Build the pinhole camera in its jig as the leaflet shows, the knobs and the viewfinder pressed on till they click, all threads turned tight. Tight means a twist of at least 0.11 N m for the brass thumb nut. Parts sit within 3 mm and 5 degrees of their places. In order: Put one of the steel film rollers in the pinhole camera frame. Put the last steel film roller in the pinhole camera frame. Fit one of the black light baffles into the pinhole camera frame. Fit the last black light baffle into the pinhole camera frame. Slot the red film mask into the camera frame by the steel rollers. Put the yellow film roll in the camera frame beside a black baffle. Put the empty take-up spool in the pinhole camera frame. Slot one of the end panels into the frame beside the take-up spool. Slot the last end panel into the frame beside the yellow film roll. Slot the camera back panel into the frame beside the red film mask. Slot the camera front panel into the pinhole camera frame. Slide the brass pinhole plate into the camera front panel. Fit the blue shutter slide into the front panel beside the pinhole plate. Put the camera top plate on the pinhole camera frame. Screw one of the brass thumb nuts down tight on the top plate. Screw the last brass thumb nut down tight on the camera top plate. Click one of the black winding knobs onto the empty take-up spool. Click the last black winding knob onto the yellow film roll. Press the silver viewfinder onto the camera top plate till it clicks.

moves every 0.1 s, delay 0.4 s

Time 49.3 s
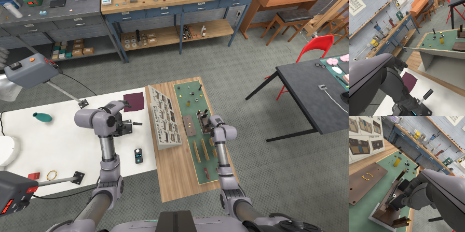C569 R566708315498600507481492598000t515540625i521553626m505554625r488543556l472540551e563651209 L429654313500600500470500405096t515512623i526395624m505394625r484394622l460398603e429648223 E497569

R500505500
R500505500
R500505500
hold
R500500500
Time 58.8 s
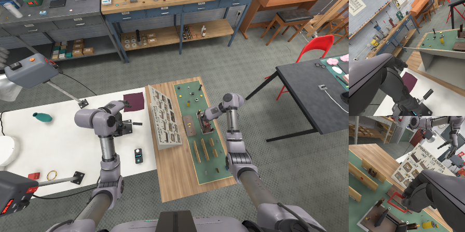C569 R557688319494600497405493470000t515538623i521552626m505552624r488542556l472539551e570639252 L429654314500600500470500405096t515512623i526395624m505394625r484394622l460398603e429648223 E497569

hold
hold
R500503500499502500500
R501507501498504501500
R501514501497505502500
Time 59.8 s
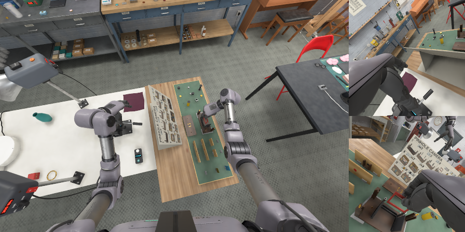C569 R558697323492599494403491477000t515538624i521552626m505552624r488542556l472539551e569634259 L429654314500600500470500405096t515512623i526395624m505394625r484394622l460398603e429648223 E497569

R500506500
hold
hold
hold
R499501499502502499500
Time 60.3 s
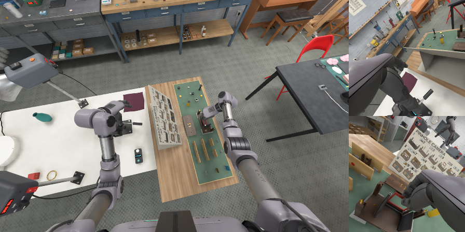C569 R558706323490599494403489479000t515538624i521551625m505553624r488543556l472540551e568631263 L429654313500600500470500405096t515512623i526395624m505394625r484394622l460398603e429648223 E497569

R499502499504505498500
R499502498504504499500
hold
hold
R500500501
R500502500
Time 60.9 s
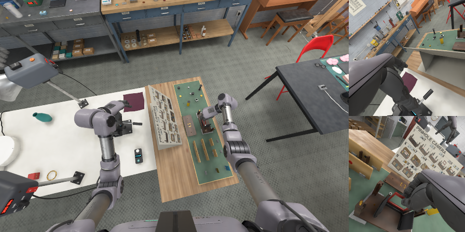C569 R557707323492600498402492483000t515538624i521551625m505553624r488543556l472540551e569635258 L429654313500600500470500405096t515512623i526395624m505394625r484394622l460398603e429648223 E497569

R500504500
R500506500
R500506500
R500505500
R500506500
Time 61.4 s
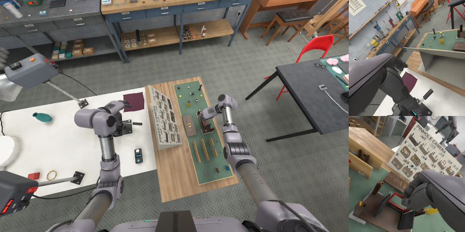C569 R557707323492600499402492483000t515538624i521551625m505553624r488543556l472540551e569635258 L429654313500600500470500405096t515512623i526395624m505394625r484394622l460398603e429648223 E497569

R500506500
R500505500
R500503500
R500500500
hold
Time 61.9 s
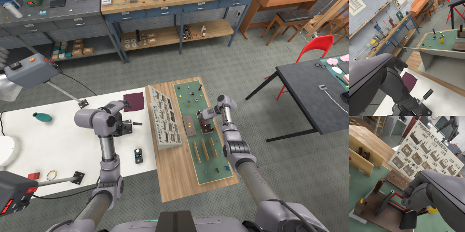C569 R557711323492600499402492483000t515538624i521551625m505553624r488543556l472540551e568634260 L429654313500600500470500405096t515512623i526395624m505394625r484394622l460398603e429648223 E497569

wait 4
Rt501508497i500495498
Rt500503499i500498499m500499499
Rt500499500i500501500m500501500
hold
Rt500499500i500501500m500501500
Rt500499500i500501500m500501500
Rt500497500i500503500m500503500
Rt500494500i501507500m500507500r500499502l500499502
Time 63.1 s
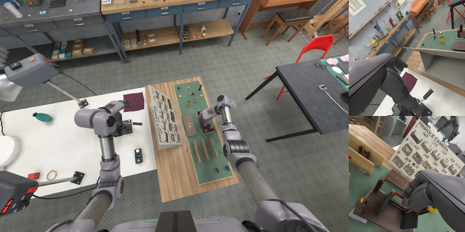C569 R557711323492600499402492483002t514536624i521553626m505554625r488543556l472540551e568634260 L429654313500600500470500405096t515512623i526395624m505394625r484394622l460398603e429648223 E497569

Ri501508500r500498506l501498505
Rt501497500m500505501r500497507l501498506
Rt501500500r500498507l500499505
Rl500499504
R500499500r500500503
R500492500
R500483500
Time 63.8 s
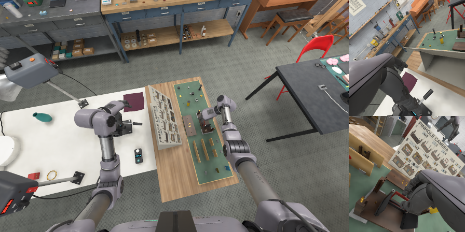C569 R557711323492600499402492483015t515531624i522561625m505561625r489540562l473538556e568634260 L429654313500600500470500405096t515512623i526395624m505394625r484394622l460398603e429648223 E497569

R500476500
R500473500
R500476500
R500483500
R500491500
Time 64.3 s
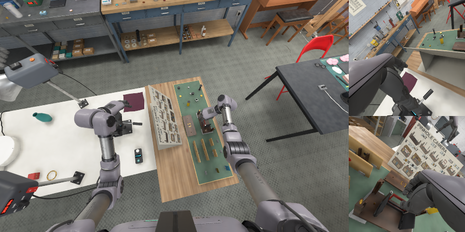C569 R557706323492600499402492483015t515532624i522562626m505562625r489540566l473537559e569636257 L429654313500600500470500405096t515512623i526395624m505394625r484394622l460398603e429648223 E497569

R500497500
hold
hold
B502499503
B507498513
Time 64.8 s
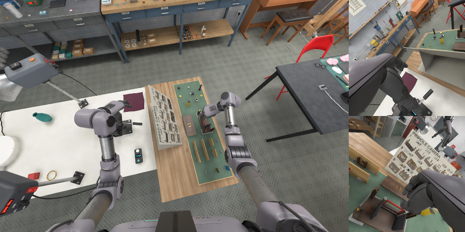C569 R557697323492600499402492483015t515532624i522562626m505562625r489540566l473537559e570637254 L429654313500600500470500405096t515512623i526395624m505394625r484394622l460398603e429648223 E497569

B514496528
B522493543
B530491555
B534490564
B537490571
B538490572
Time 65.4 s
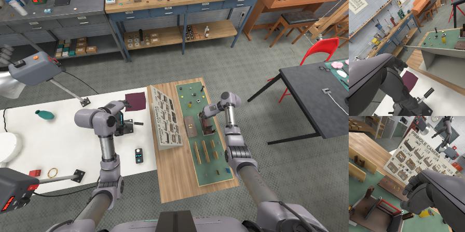C568 R553697326492600499403492478015t515532624i522562626m505562625r489540566l473537559e568638261 L425655310500600500474500404096t515512623i526395624m505394625r484394622l460398603e429648221 E497569

B537490569
B534490564
B528492553
B522493543
B514495527
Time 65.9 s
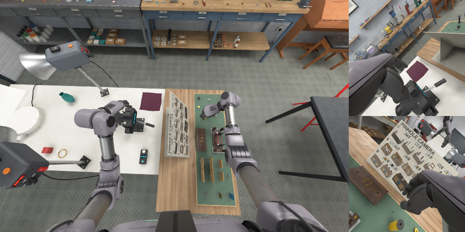C569 R552701329492600498403492477015t515532624i522562626m505562625r489540566l473537559e567641265 L424658311500600500475500403096t515512623i526395624m505394625r484394622l460398603e429652221 E497569

B506498512
hold
hold
hold
hold
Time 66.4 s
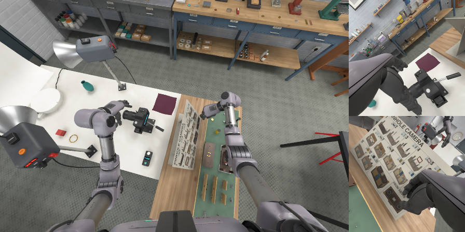C569 R558701323492600499402492480015t515532624i522562626m505562625r489540566l473537559e572642255 L429659310500600500472500404096t515512623i526395624m505394625r484394622l460398603e432653220 E497569

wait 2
Rt500496501i501505501m500498498
Rt499484503i501519503m500487487
Rt499469502i503533502m500480468
Rt500463498i503535498m500485458
Rt501470496i503525496m500495464
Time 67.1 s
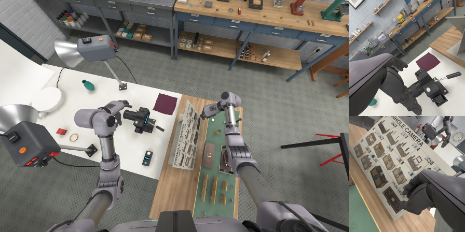C569 R559701322492600499402492481015t515532624i522562626m505562625r489540566l473537559e573642253 L430659310500600500471500404096t515512623i526395624m505394625r484394622l460398603e432653220 E497569

Rm500501480
Rt500493498
Rm500500497
R500500500500501500500t500501500i500498500m500500499
R501500498499506500500t500504501i500494501
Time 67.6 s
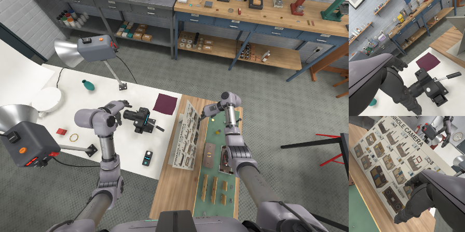C569 R559701322492600499402492481065t515492624i525601626m505543579r489540566l473537559e573642253 L430659310500600500471500404096t515512623i526395624m505394625r484394622l460398603e432653220 E497569

R503500495499512499500t500507501i499492501
R505501491498519498500t500510501i500492499
R506501489498525498500t500511500
R507501488498530498500t500511500
R508501487497532498500t500511500i500497499
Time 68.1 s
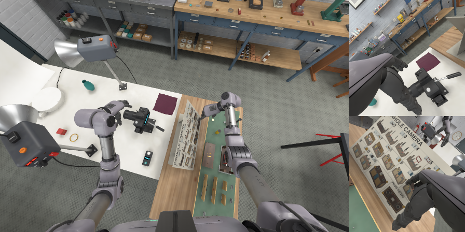C569 R559701321492600498401492487065t515490624i525598627m505543574r489540566l473537559e574644249 L430659310500600500471500404096t515512623i526395624m505394625r484394622l460398603e432653220 E497569

R508501486497532498500t499511500i499493500
R508501486497533497500t500512500i499490500
R508501487497533497500t500511500i499489500
R508501489498533498500t500503500i499489500
R508501489498532498500t500501500i500495500
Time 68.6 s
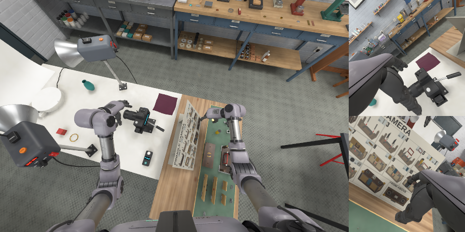C569 R563702315496600497408497538045t515507624i524590625m505543574r489540566l473537559e580651228 L430659310500600500471500404096t515512623i526395624m505394625r484394622l460398603e432653220 E497569

R508502489498532497500t499500500i500495500
R508502490498533497500t500501500
R508501490498533498500t500499500i500499500
R509501492498533498500t501504500i500496500m500500499r500500499
R509502493498533497500t500501500i500499500m500501500r500500501
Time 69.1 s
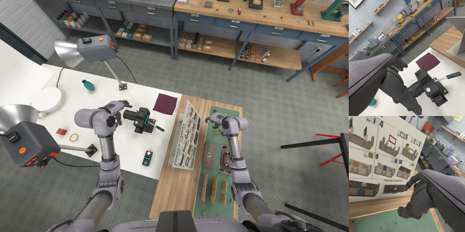C569 R567702308497600494446504584029t515516624i523576625m505543574r489540566l473537559e577655210 L430659310500600500471500404096t515512623i526395624m505394625r484394622l460398603e432653220 E497569

R509502493499533497500t500502500i500499500m500501500r500500501
R509502493499533497500t500501500i500502500m500500501r500500501
R509502495499533497500i500501500
R509502496499533497500
R509501497500533497500
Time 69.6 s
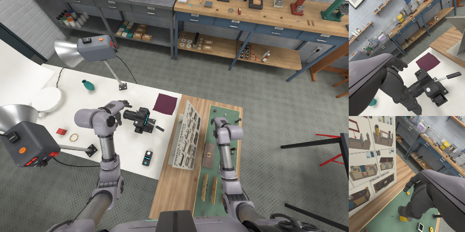C569 R572702303496600493506508600025t515519624i523572625m505544574r489540566l473537559e565656202 L430659310500600500471500404096t515512623i526395624m505394625r484394622l460398603e432653220 E497569

R510501498500534497500
R510502499500533497500
R510502500500533497500
R510502500500533497500
R510501500500533497500
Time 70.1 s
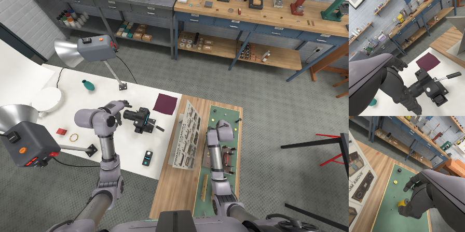C569 R578703301496600495563506578024t515519624i523573626m505544575r489540567l473537559e555656204 L430659310500600500471500404096t515512623i526395624m505394625r484394622l460398603e432653220 E497569

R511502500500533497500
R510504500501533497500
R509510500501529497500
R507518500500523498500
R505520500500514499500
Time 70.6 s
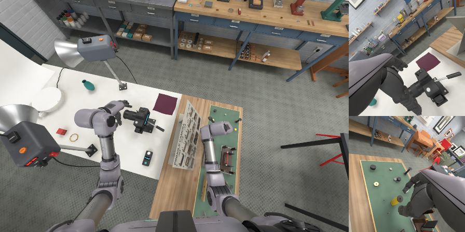C569 R583703301499600499596502528024t515519624i523573626m505544575r489540567l473537559e552656214 L430659310500600500471500404096t515512623i526395624m505394625r484394622l460398603e432653220 E497569

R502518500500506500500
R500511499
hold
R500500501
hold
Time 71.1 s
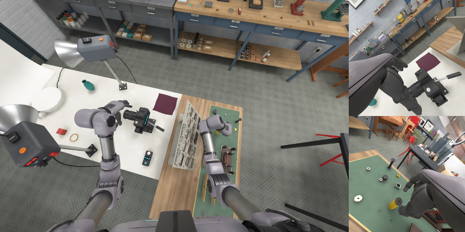C569 R587711301502600500599498487024t515519624i523573626m505544575r489540567l473537559e553655223 L430659310500600500471500404096t515512623i526395624m505394625r484394622l460398603e432653220 E497569

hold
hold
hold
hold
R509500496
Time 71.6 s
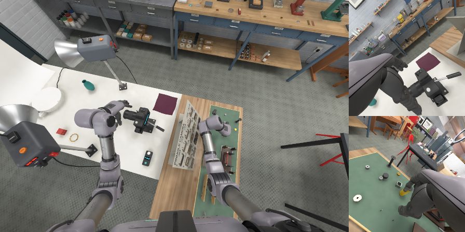C569 R587713301502600500599498486024t515519624i523573626m505544575r489540567l473537559e553655224 L430659310500600500471500404096t515512623i526395624m505394625r484394622l460398603e432653220 E497569

R519500492
R528500489
R530500489
R526500490
R518500492499500499500
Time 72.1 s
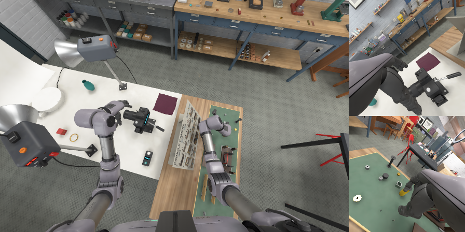C569 R590713300502600500599498487024t515519624i523573626m505544575r489540567l473537559e556655222 L430659310500600500471500404096t515512623i526395624m505394625r484394622l460398603e432653220 E497569

R509500496
hold
hold
R501507500
R501514500501500501500
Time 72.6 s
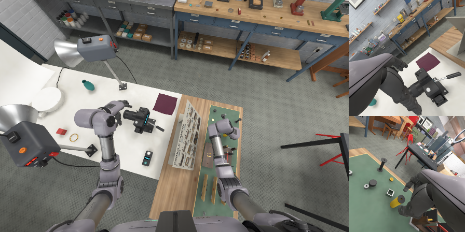C569 R602713295502600499599498487024t515519624i523573626m505544575r489540567l473537559e565655218 L430659310500600500471500404096t515512623i526395624m505394625r484394622l460398603e432653220 E497569

R501515500
R500513500
R500507500
hold
R500500500
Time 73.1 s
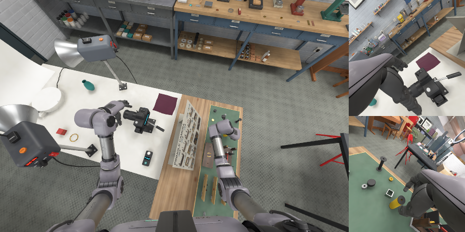C569 R603717295501600500599499487024t515519624i523573626m505544575r489540567l473537559e565655218 L430659310500600500471500404096t515512623i526395624m505394625r484394622l460398603e432653220 E497569

hold
Rt500502500i500499500
Rt500505500i500495500
hold
Rt500504500i500495500
Rt500504500i500495500
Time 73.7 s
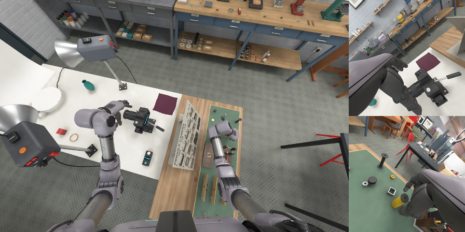C569 R603719295501600500599499487024t515520624i523573626m505544575r489540567l473537559e565655219 L430659310500600500471500404096t515512623i526395624m505394625r484394622l460398603e432653220 E497569

Rt500504500i500495500
Rt500504500i500495500
Rt500504500i500495500
Rt500504500i500495500
Rt500501500i500499500
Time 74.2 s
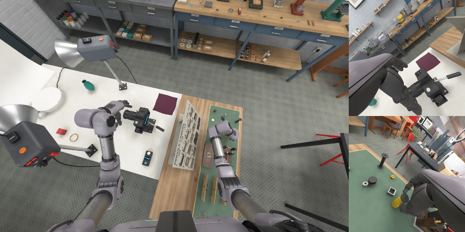C569 R603719295501600500599499487014t515526624i522566626m505544575r489540567l473537559e565655219 L430659310500600500471500404096t515512623i526395624m505394625r484394622l460398603e432653220 E497569

Rt500505498i499495498m500500499r500500499
Rt501509497i499491497m500500497r500500497l500500498
R500498500t501512497i499489496
R500490500m500500497r500500497l500500497
R500479500i499489496m500500497r500500497
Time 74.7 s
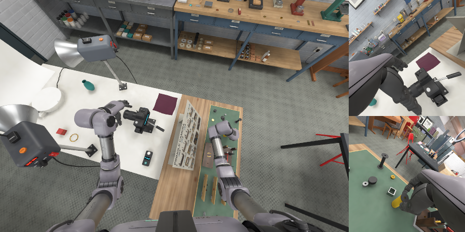C569 R603719295501600500599499487010t515528625i522562626m505544575r489540566l473537559e565655219 L430659310500600500471500404096t515512623i526395624m505394625r484394622l460398603e432653220 E497569

R501467500m500500497r500500497l500500498
R500459499t502511497m500500497r500500497l500500498
R499456492499502500500m500500497r500500497l500500498
R497458482499503500500
R495472467500504500500m500500497r500501497l500501498
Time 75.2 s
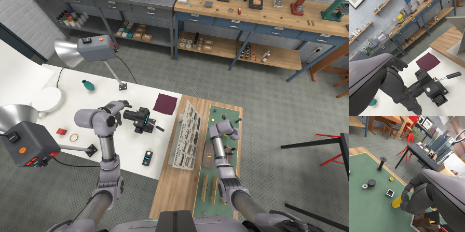C569 R603711295501600500599499487008t514529624i522561625m505544570r489540562l473537556e566656217 L430659310500600500471500404096t515512623i526395624m505394625r484394622l460398603e432653220 E497569

R493489453500506500500
R492498446499507500500t503511497m500500497l500501498
R492500445499507500500r500501499
R492501445499507500500
R492501445499507500500t502511497m500501498r500501499l500501499
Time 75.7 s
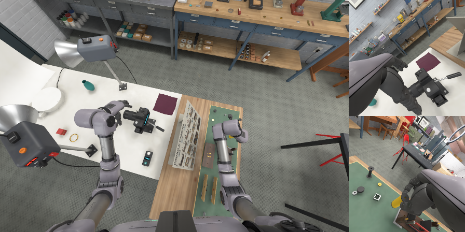C569 R601693282502600501598499480008t514530624i522561625m505544566r488541557l473538553e566656206 L430659310500600500471500404096t515512623i526395624m505394625r484394622l460398603e432653220 E497569

R492501446500507500500
R493501449500507500500
R494502455499506500500
R495504464499505500500
R496508476
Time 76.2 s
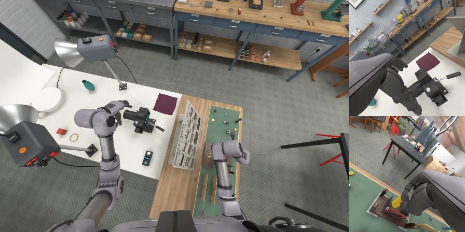C569 R597693252502600500595498468008t515529624i522561625m505545563r488542556l472539551e562652180 L430659310500600500471500404096t515512623i526395624m505394625r484394622l460398603e432653220 E497569

R498510488500502500500
R499507496
R500503499
hold
hold
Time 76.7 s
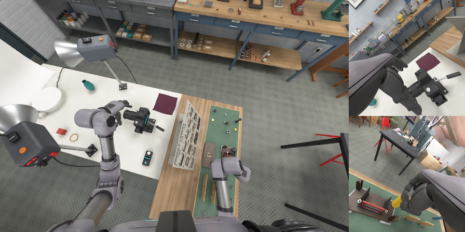C569 R594696236502600500592498461009t515530624i522561625m505545562r488542556l472539551e558646165 L430659310500600500471500404096t515512623i526395624m505394625r484394622l460398603e432653220 E497569

R500509500
R500518500499500500500
R500525500
R500527500
R500524500
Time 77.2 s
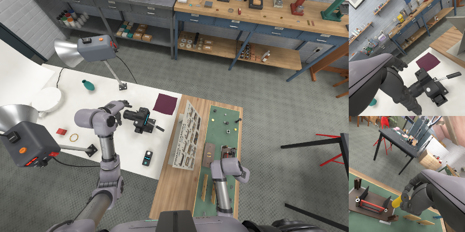C569 R594699235502600500592498461009t515530624i522561625m505545562r488542556l472539551e558646165 L430659310500600500471500404096t515512623i526395624m505394625r484394622l460398603e432653220 E497569

R499517500
R500508500
R500503500
hold
hold
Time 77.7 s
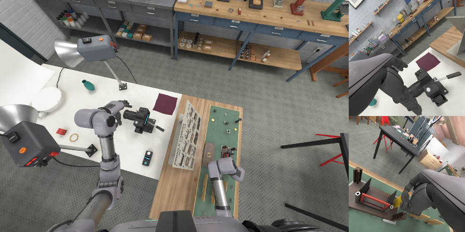C569 R594711235502600499592498461008t515530624i522561625m505545562r488542556l472539551e558647167 L430659310500600500471500404096t515512623i526395624m505394625r484394622l460398603e432653220 E497569

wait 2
R499502500499500499500
R499503500
R500503500
R501503500
R500503500
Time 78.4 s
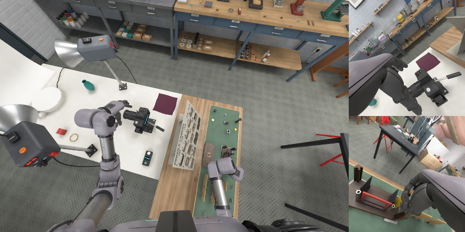C569 R594712235502600499592498461008t515530624i522561625m505545562r488542556l472539551e558647167 L430659310500600500471500404096t515512623i526395624m505394625r484394622l460398603e432653220 E497569

R499504501
R500504500
R500505500
R500505500
R500505500
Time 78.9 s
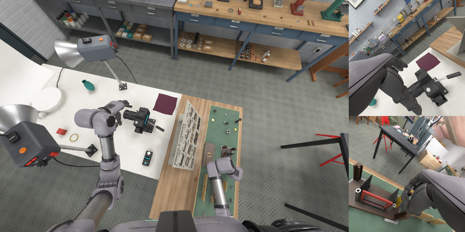C569 R594714235503600498592497460008t515530624i522561625m505545562r488542556l472539551e558647168 L430659310500600500471500404096t515512623i526395624m505394625r484394622l460398603e432653220 E497569

R500504500
hold
R500500500
hold
hold
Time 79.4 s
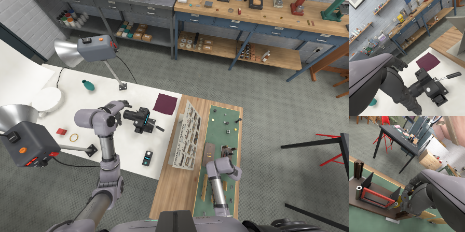C569 R594716235503600498592497461008t515530624i522561625m505545562r488542556l472539551e558647168 L430659310500600500471500404096t515512623i526395624m505394625r484394622l460398603e432653220 E497569

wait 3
Rt502510497i499491497r500501500l500501499
Rt501504499i500496499l500501500
Rt500499500i500501500r500499500l500499500
Rr500499500l500499501
hold
Rt500499500i500501500
Rt500498500i500502500
Rt500494500i500507500m500500502r500500502l500500501
Rt501493500i501508500m500499506r500499505l500499504
Rt500495500m500498507r500498507l500499505
Rt500498500m500498508r500498506l500499505
Rm500500506r500499505l500499504
